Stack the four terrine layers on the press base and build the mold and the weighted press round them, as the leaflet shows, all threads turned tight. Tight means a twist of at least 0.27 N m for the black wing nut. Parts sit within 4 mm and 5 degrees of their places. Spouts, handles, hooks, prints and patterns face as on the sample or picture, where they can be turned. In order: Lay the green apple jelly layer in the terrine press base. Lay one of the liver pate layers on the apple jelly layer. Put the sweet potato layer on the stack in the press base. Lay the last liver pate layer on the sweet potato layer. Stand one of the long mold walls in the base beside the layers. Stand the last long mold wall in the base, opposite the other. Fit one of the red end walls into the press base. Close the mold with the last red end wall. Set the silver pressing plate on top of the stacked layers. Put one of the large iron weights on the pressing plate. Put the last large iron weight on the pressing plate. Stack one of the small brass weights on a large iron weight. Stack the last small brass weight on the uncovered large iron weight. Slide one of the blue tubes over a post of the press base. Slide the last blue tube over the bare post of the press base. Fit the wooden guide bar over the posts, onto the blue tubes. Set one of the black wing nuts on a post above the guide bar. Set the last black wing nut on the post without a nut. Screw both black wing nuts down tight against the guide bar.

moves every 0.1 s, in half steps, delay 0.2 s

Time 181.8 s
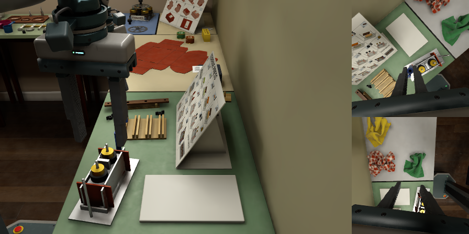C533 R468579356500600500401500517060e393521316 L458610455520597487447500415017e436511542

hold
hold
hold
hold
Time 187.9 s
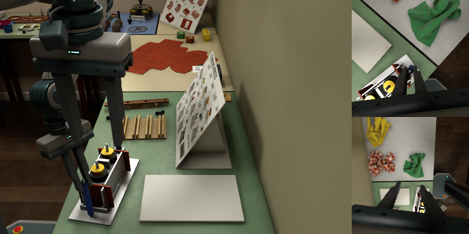C533 R468579357500600500401500517060e393521317 L438659407519597485435500424017e438551490

L496502502498500500513
hold
hold
L498498502500500500500
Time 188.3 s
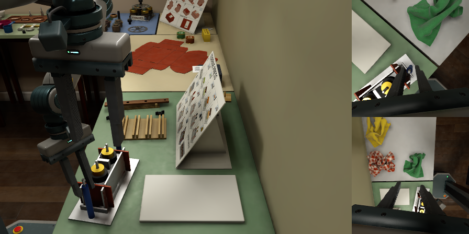C533 R468579357500600500401500517060e393521317 L437661407519597484435500424030e438552490

hold
hold
hold
L498494502
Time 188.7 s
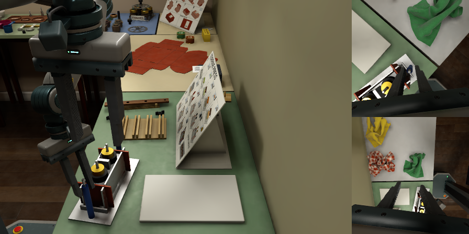C533 R468579357500600500401500517060e393521317 L437661407518597484435500424030e438552490

L498474504
L498450506
L498420514500496500500
Re504502504 L497408528502490502500e509432526
L496432566502484504500e514444552
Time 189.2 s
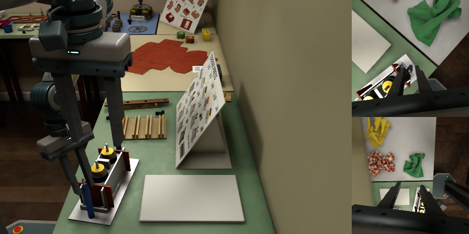C533 R468579357500600500401500517060e393521317 L437656407519597484435500424030e439548492

L495468604504480506500e516462576
L494498632504480506500
L494510642504480506512
L494512644502480506500
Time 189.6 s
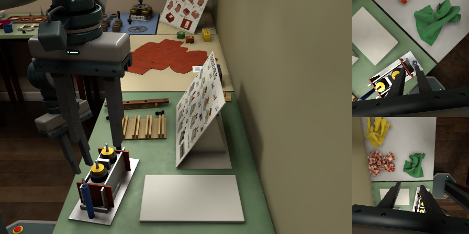C533 R468579357500600500401500517060e393521317 L437646422518598488444500417030e441539503

L494512642502480506500e506498614
L494514642504480506500e499498612
L492512640504480506500e496496614
L492512642504480506500e488500618
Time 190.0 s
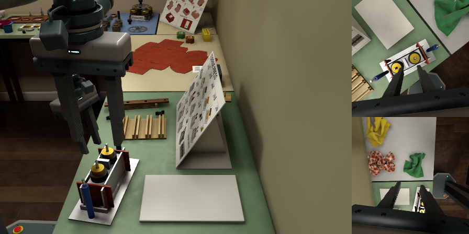C533 R468579357500600500401500517060e393521317 L437648446516598491454499411042e443539524

L496512642504482506500e484498623
L498518644504482506500e476504623
L502516640502480506500
L504522640502480506500e458530635
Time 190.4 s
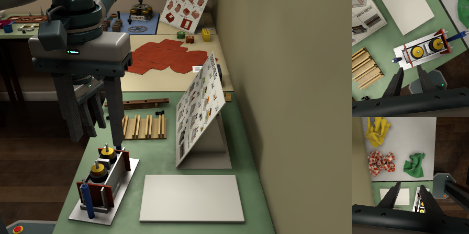C533 R468579357500600500401500517060e393521317 L436651470513599494464499407042e440539545

L508524638502480506500e450532636
L514528638502480506500e438542636
L518532638502480506500e432542628
L522532635502480506500e431530614
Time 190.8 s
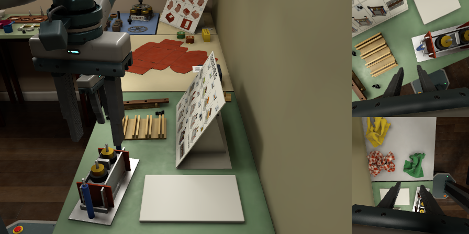C533 R468579357500600500401500517060e393521317 L437654491511599496474499403042e432544569

L524536633502480504500e429532602
L526536631502480504500e427532594
L526538631502480506500
L528536631500480506500
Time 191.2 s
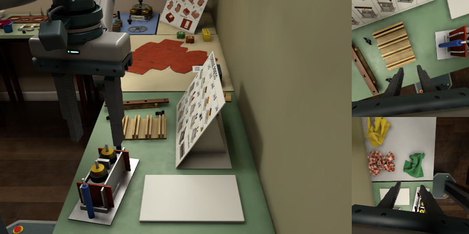C533 R468579357500600500401500517060e393521317 L442661517507600498487499401042e419550588

L528536631500480504500
L528536631500480504500e449508548
L528536629502482504500e459504537
L528536627502482506500e459518533
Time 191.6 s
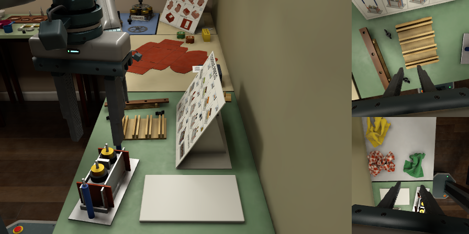C533 R468579357500600500401500517060e393521317 L447667536504600499498499400042e408552600

L526536621502482504500e463528527
L519538595502484504500e475528517
L512538564e492526502
L505526530
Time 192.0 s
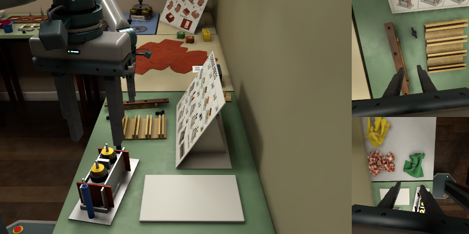C533 R468579357500600500401500517060e393521317 L452674560500600500510500400042e401555606

hold
hold
hold
hold
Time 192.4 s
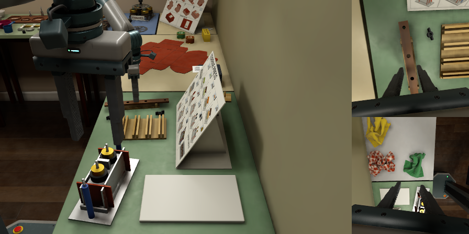C533 R468579357500600500401500517060e393521317 L453678564500600500512500401042e400557606

hold
hold
L500500498
hold
hold
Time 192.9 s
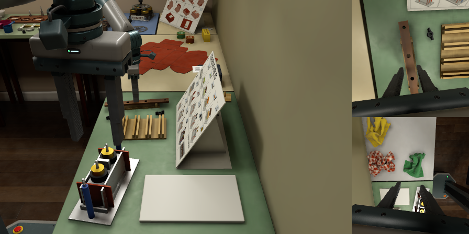C533 R468579357500600500401500517060e393521317 L453678564500600500511500401042e400557606

L498498498
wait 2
L498512500498498500500
L500526502
L498530502
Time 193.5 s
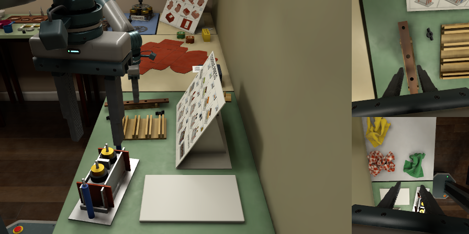C533 R468579357500600500401500517060e393521317 L453678564500600500512500401042e401558605

L498520500
L498510500
hold
hold
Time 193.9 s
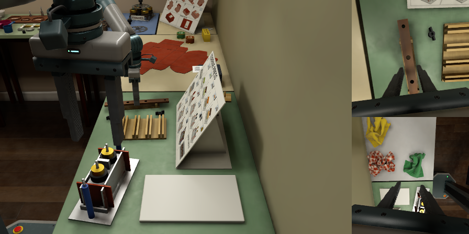C533 R468579357500600500401500517060e393521317 L453683564500600500512500401042e401560604

L498498500
L498498500500500500478
hold
hold
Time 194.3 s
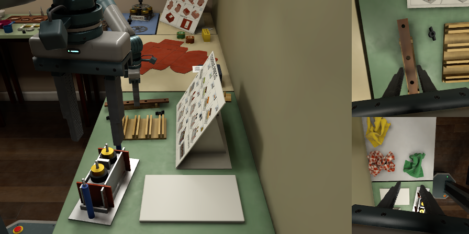C533 R468579357500600500401500517060e393521317 L453683564500600500512500401037e401561604

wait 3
L498474500500500500504
L498448500500502500500
L498414498500514500500
L496398492500526500500e488448516
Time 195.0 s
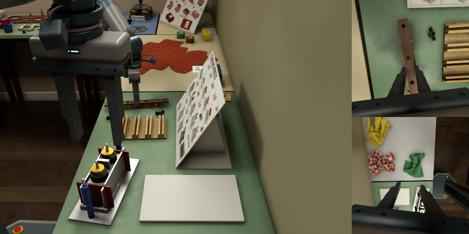C533 R468579357500600500401500517060e393521317 L453680564500600500512500401027e401559605

L495402470500536500500
L492422444500542500500
L489446412502544502500
L488462386500548500500
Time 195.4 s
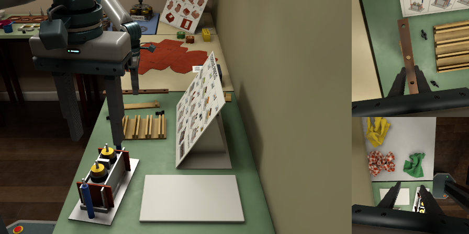C533 R468579357500600500401500517060e393521317 L453665561501600499497499400027e399551608

L488468372500548500500e568488444
L488468368500548500500
L488468368500548500500
L486468368500548500500
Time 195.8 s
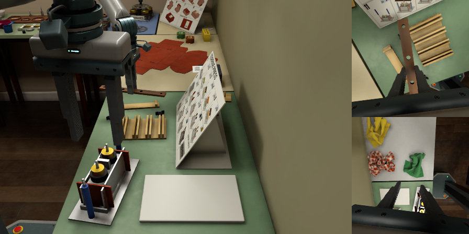C533 R468579357500600500401500517060e393521317 L452659542500600500469500405027e408548600

L486468368500550500500
L486468368498550500500e573490408
L486468368498550502500e571486404
L486470368498548502500e569486396
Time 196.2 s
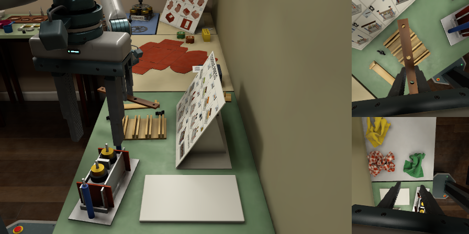C533 R468579357500600500401500517060e393521317 L450653520501600500443501418027e420547587

L486470368500548500500e565488392
L486468368500548500500e559488392
L486468368498548500500e553490390
L486468370498548500500e547490387
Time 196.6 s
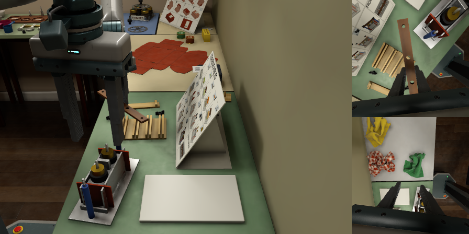C533 R468579357500600500401500517060e393521317 L448648494500600501420500441027e432544569

L488468370498548500500e542490385
Re506504504 L488468370498548500500e534488379
L486470370498548500500
L486470370500550498500
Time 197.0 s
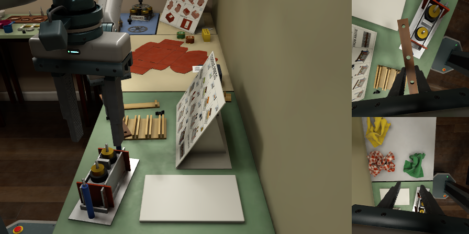C533 R468579357500600500401500517060e393520317 L446643474500600500407500463027e439542549

L486468370500550498500
L486472374498548498500
L489494396498546500500e507510398
Re506502504 L492520422498544500500e502522420
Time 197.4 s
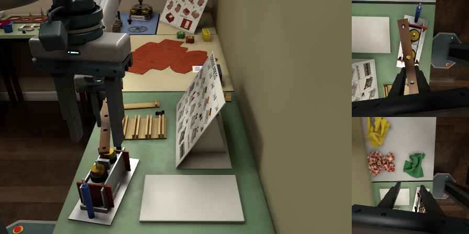C533 R468579357500600500401500517060e393521317 L444638451500600501400500492027e443541528

L495542458498534500500
L496552484498520500500
L498536498
hold
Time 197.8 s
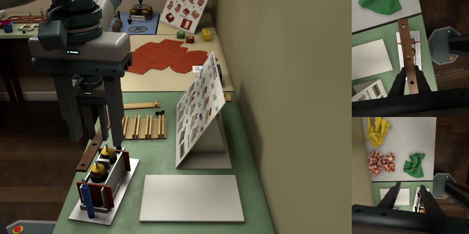C533 R468579356500600500401500517060e393521317 L443642438499600500401499516027e443545518

hold
L496498502500500498500
hold
hold
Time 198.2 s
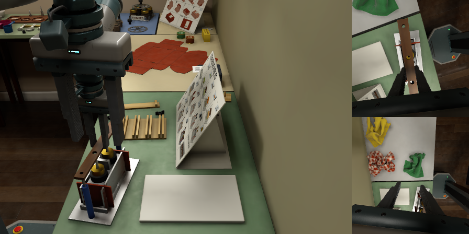C533 R468579357500600500401500517060e393521317 L443646438500600500402500517027e443547517

L500502502
L500508502
L500518502500502500500
L498524502
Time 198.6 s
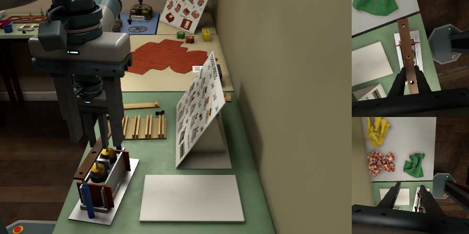C533 R468579357500600500401500517060e393521317 L443646438500600500402500517027e443547517

L498520502
hold
hold
hold
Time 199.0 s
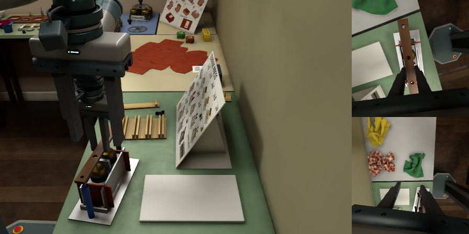C533 R468579357500600500401500517060e393521317 L443650438500600500402500518027e443550517

hold
hold
L498498504
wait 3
L498508504502500508500
L500516504502500514500
L500522502502500514500
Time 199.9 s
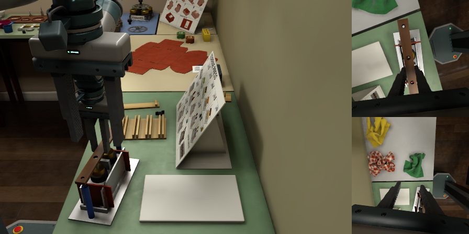C533 R468579357500600500401500517060e393521317 L443650438499600500402499518027e443550517

L500522502
L498516502
hold
hold
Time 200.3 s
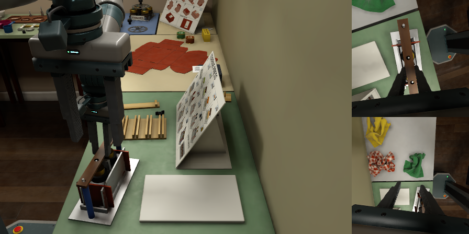C533 R468579357500600500401500517060e393521317 L443654438493600502402492518027e442554516

hold
L498500502498500492500
L496504502498500486500e502486494
L496502502498500486500
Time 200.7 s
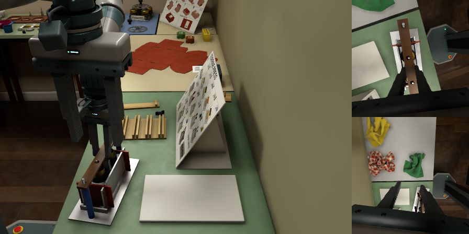C533 R468579357500600500401500517060e393521317 L443655438495600501402495518027e442554516

L496500502498500492512
hold
hold
hold
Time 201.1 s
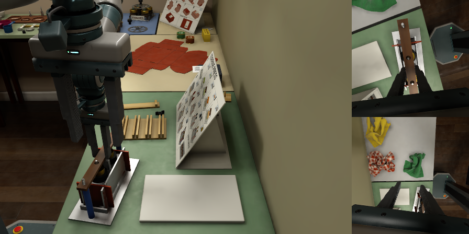C533 R468579357500600500401500517060e393522317 L443655438500600500402500518039e443552516

hold
hold
L496478504
L496456512
L493430534500506500500
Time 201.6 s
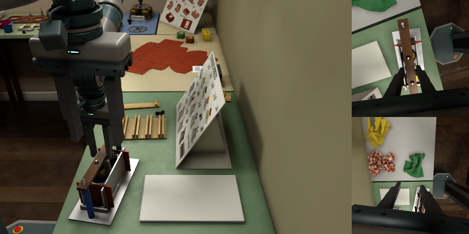C533 R468579357500600500401500517060e393522317 L443655438500600500402500518039e443552516

L488418560500514500500
L485428591500520500500e499442586
Re506502504 L481450609500522500497e493454600
L480490619500522500500e487480606
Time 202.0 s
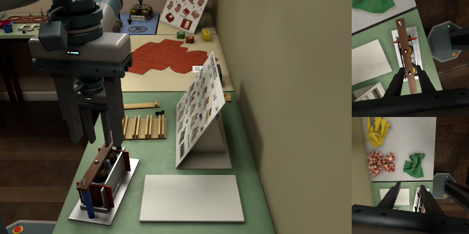C533 R468579357500600500401500517060e393522317 L442641449500600500403500526039e443543526

Re506510506 L478524621502522500500e485506603
L478542621502522502500e481520603
L480548619502520502500e479524599
L478556621500520502500e473528601
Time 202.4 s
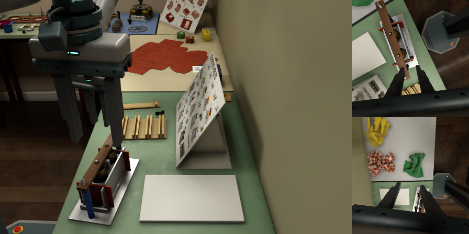C533 R468579357500600500401500517060e393522317 L439643466501600500407501537036e440541544

L476554621500520500500e467526599
L478554621500520500500e463522597
L478552621500520500500
R498496502 L478552621500520500500
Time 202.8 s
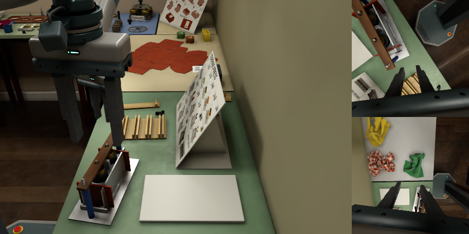C533 R468579357500600500401500517060e393522317 L435653487500600500412500548036e435545562

L478552621500520500500e439546604
L478552621502520500500e433548604
L480552621502518500500e425548604
L480554621500518500500e419544599
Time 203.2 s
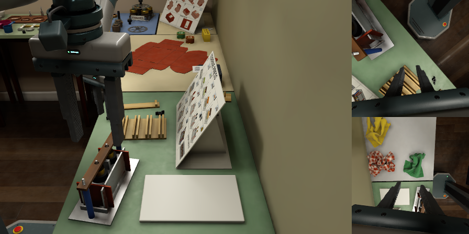C533 R468579357500600500401500517060e393522317 L432664510500600500419500559036e425551580

L480554619500520500500e413544595
L480552617500520500500e411540587
L479550611502518498500
L483548585502514498500
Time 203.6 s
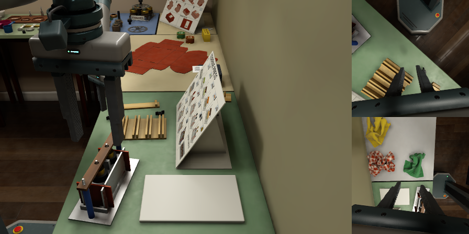C533 R468579357500600500401500517060e393522317 L429673530499600500427500568036e410558597

L490544552
L495528522500504500500
hold
L498502502
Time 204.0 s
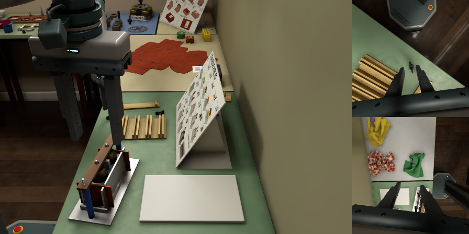C533 R468579357500600500401500517060e393522317 L427680539500600500430500572036e403562603

hold
hold
hold
hold
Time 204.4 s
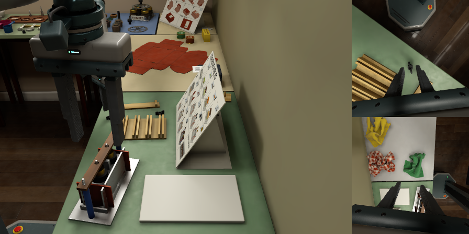C533 R468579357500600500401500517060e393522317 L427680540500600500430500572036e403562603

L500498498
L500498496
hold
hold
hold
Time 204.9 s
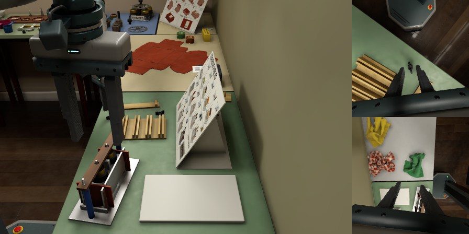C533 R468579357500600500401500517060e393522317 L427680539500600500430500572036e403562603

L498506502500506500500
L498514504500510500500
L498528502500510500500
L498538502
